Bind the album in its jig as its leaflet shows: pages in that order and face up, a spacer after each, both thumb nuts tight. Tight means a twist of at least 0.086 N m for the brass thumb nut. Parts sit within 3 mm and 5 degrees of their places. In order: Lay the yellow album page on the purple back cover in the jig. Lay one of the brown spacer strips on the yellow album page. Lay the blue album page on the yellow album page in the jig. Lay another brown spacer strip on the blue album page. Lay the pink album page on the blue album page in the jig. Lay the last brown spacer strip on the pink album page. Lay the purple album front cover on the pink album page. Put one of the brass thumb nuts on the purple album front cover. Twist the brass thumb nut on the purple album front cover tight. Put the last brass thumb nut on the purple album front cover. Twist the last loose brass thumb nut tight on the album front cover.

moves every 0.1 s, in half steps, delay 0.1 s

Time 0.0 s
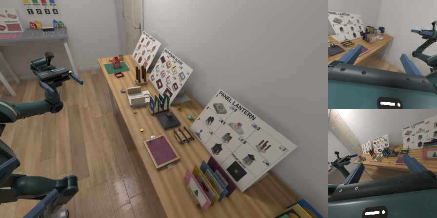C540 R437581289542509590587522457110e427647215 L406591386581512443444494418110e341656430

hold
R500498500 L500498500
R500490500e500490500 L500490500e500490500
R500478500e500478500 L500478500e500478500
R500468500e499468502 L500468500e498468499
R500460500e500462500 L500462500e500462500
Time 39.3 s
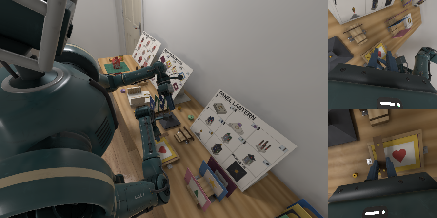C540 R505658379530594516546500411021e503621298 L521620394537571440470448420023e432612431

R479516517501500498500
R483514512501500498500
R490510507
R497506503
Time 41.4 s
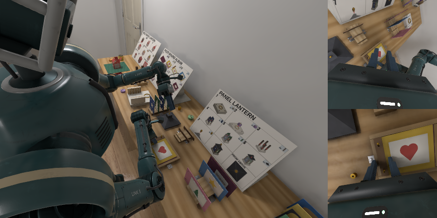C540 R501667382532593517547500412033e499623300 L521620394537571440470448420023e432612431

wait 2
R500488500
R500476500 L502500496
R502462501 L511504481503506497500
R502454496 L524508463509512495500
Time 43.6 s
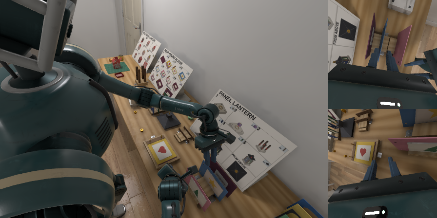C540 R526651329516573566573536442033e511604218 L560634331522591464412502452023e487603392

L503502497500500500500
hold
hold
hold
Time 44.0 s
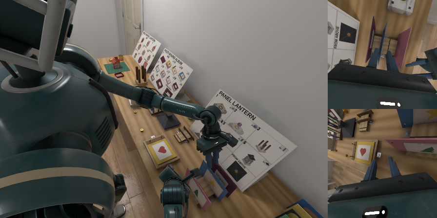C540 R526651329515572567573538443033e511602217 L561634329522591464412503453023e488602390

L507530490
L513558477
L515568472
L516558474501498498500
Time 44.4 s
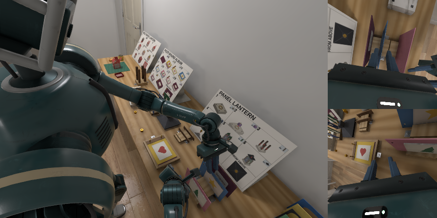C540 R526651329515572567573538443033e511602217 L563642326522591464412502453023e488604387

L512552479
L509542484
L506526492
hold
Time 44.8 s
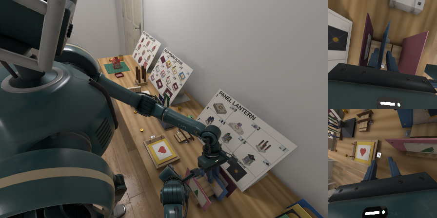C540 R526651329515572567573538443033e511602217 L566653322522591464412503453023e489605381

hold
L500498500498500499478
Le497506497
L500500500500500500500
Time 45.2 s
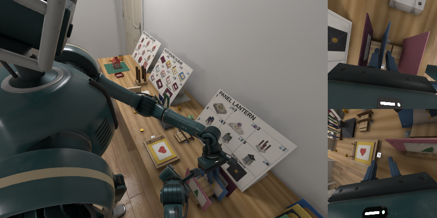C540 R526651329515572567573538443033e511602217 L566653322523590464412503453016e488605380

hold
hold
hold
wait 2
L500492500
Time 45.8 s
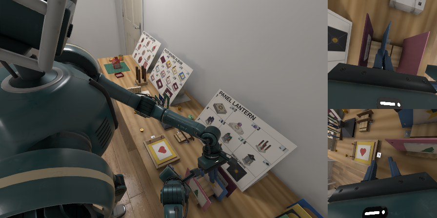C540 R526651329515572567573538443033e511602217 L566653322523590464412503452004e488606380

L500482500
L500468500
L502458501
L502452501
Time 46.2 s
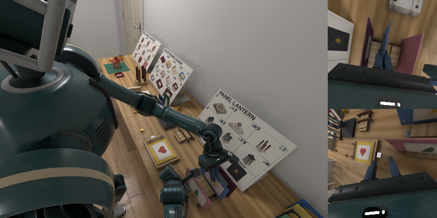C540 R526651329515572567573538443033e511602217 L566648322523590464412503453004e489605381

L501446498
L501426498
L501406503
L492408512495502502500e510476516
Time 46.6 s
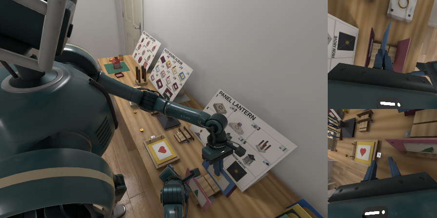C540 R526651329515572567573538443033e511602217 L566634322523590464412503453004e491600382

L482418520488502503500
L467438538480502504500
L453454553474504504500
L444466565467506505500
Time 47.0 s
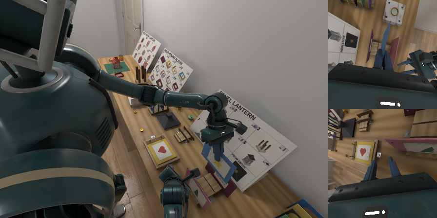C540 R526651329515572567573538443033e511602217 L560617328521586454411497454004e491598389

R499498502501500498491 L440472569464506507500
R498482510504496500500 L439474571464506507500e441542557
R496462522507494499500 L437472570464508507500e438540549
R496438538512490499500 L437472570464508507500e438534544
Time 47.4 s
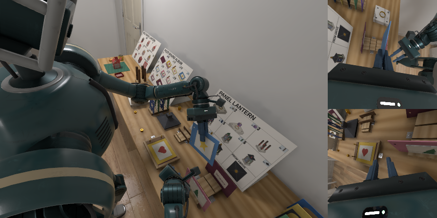C540 R526648330514571569574539445024e512602217 L547611343515572432410482461004e479606404

R494420548516486499500 L438472573464506507500e440528541
R492414551516484499500 L440472574464506507500e439526536
R492412551516484499500 L437470575464506507500e442522531
R494410552518484499500 L436468576464506506500
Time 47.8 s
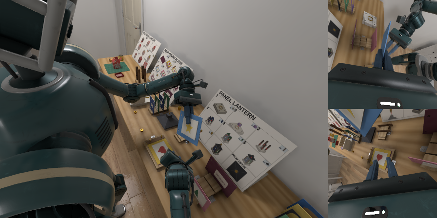C540 R524631340507563578580543458024e517601222 L534604359508552415410468472004e466613413

R494412552518484499500 L437468575464506506500e440508534
R492412551516484499500e532494541 L439470575462508507500e440500541
R492412551516484499500 L438470577462508507500e438492544
R492414551518484499500 L440468578462506507500e440490539
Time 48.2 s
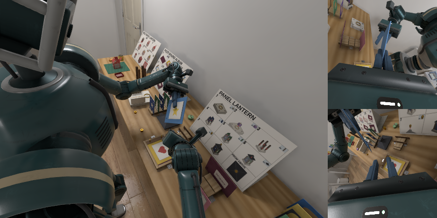C540 R522611352498552585585546474024e525598230 L520597376501528404410458486004e453615421

R494412552518484499500 L442468574464504506500e448494527
R493412549518486499500 L453476560473504505500e460492521
R494416548516486499500 L468484540480504504500e470486522
R494434537514488498500 L483492523e483490514
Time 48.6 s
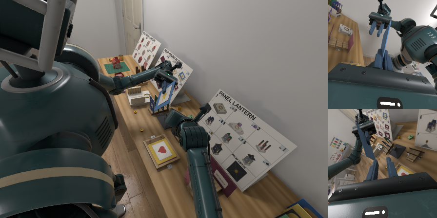C540 R521592363488541591587548490024e532595241 L509591390497506400412453499004e441613428

R495456524510492498500 L493496510496502500500e493496506
R498474514504496500500 L498498504497500501500
R499488506502498501500
R501496503
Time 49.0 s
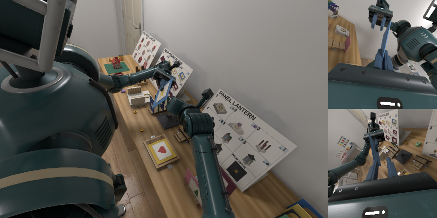C540 R520583367483536592588548497024e535593248 L507590393496502400412452502004e439611430

hold
hold
hold
R470494513502500501500
R444490531
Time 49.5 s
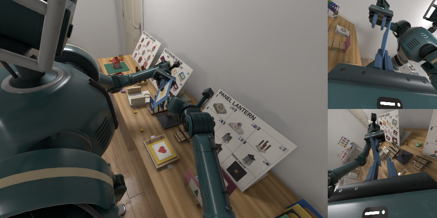C540 R520583368483535592588548498024e535593248 L507591393497502400412452502004e439611430

R450502552
R474520565
R487524562
R490520550
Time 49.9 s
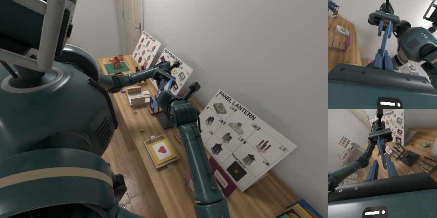C540 R511584378483535592588548498024e536596260 L507591393497502400412452502004e439612430

R494512528
hold
hold
R501500498500500500476
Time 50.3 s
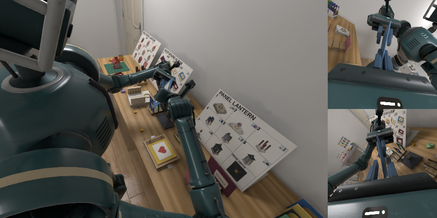C540 R509587385483535592588548498024e535597267 L507591393497502400412452502004e439611430

hold
hold
hold
hold
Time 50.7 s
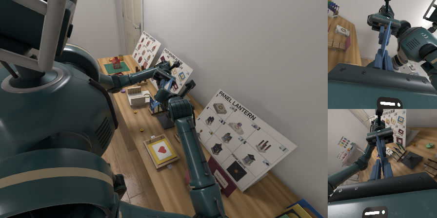C540 R509587385483535592588548498005e535597267 L507591393497502400412452502004e439612430

hold
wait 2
L500500500500500500518
hold
hold
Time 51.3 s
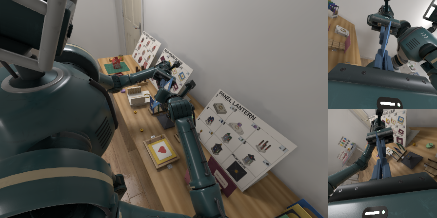C540 R509587385482535592587548498004e535597267 L507590393496502400412452502004e439612430

hold
hold
hold
R499500493 L501500512
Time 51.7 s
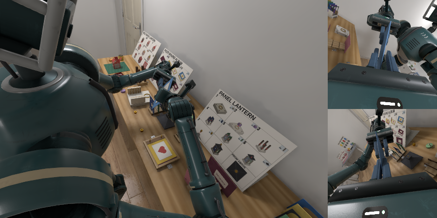C540 R509587385483535592588548498004e535597267 L507590393496502400412452502022e439612430

R499500482 L501500531
R500504467501500503500 L501504547503500499500e499474522
R499514458502504505500 L498514552507498499500e492462532
R501528459503508512500 L497528540517496497500e486462531
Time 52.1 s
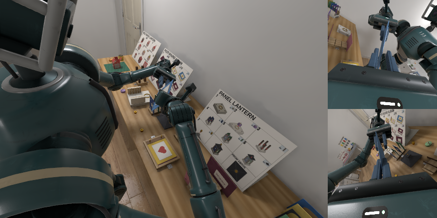C540 R509587380483534592587549498004e535598263 L508591400497503400412453501022e440609432

R502542466506512520500 L496544514524496496500e479476521
R504554473506516525500 L493556492530496496500
R504560478507518528500 L490564482533496495500
R505560480507518528500e439558456 L491564481534494493500
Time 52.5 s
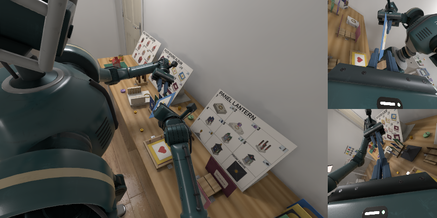C540 R510597373487528595578562492004e528606251 L506601402500522402411456490022e435603437

R506562478507518528500 L492566479536494494500
R506562478507518528500 L492564479535494496500
R507564479506520529500 L492564479535494496500
R507564481507520528500 L491562481534494493500
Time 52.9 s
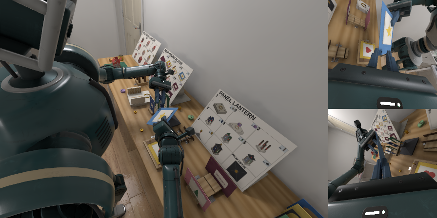C540 R512611368495521598561578486004e515617242 L505616397506546412410464475022e428603438

R505564480507518528500 L491562481534494493500
R506564478507518528500 L491564481535494496500
R507562479507518528500 L492562483533494495500
R507564479506518529500 L492560483534494493500
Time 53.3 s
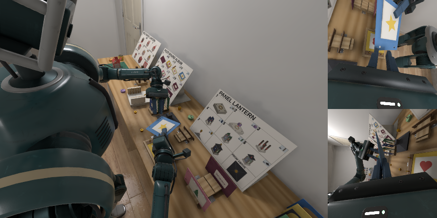C540 R513625363505515599541590484004e501624235 L503629393512567427410476464022e422602438

R506564478506520529500 L490562482536494494500
R506564478505518527500 L490562482535494496500
R507566481506516525500 L492560483533494495500
R505566485505514522500 L493552486528496495500
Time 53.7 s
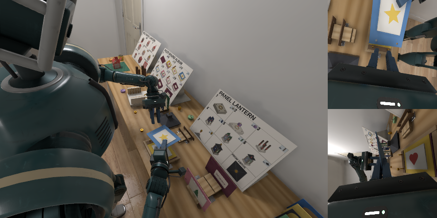C540 R515639358516513598519597484004e490627232 L501643389518583447411491455022e419602438

R501564487503512517500 L493538490521498497500
R502550492502506510500 L496522494514498498500
R501534498 L499512497507498499500
R502518501
